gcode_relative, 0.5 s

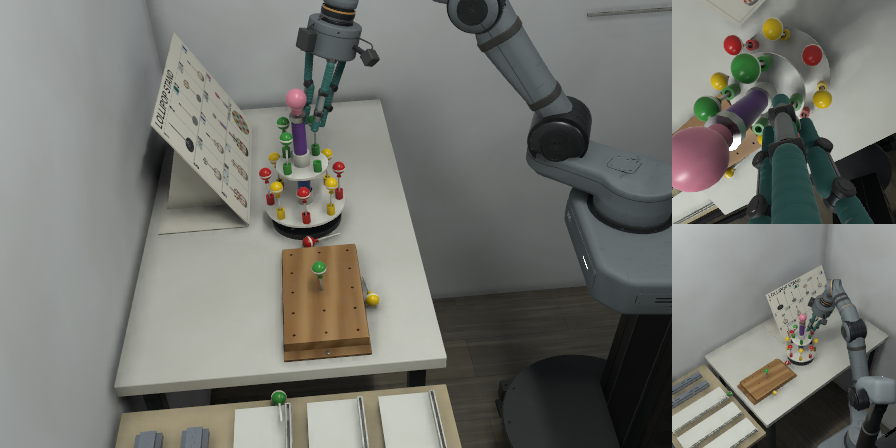R 647 -161 217, 25 18 -95, 19 -97 -13, 24. Base. Camera 522 1007 906, 6 -77 -63, -100 -4 -4

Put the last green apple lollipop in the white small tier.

G91 G1 X0.7 Y0.0 Z-0.2 A0.1 B0.5 C0.0 S39.0
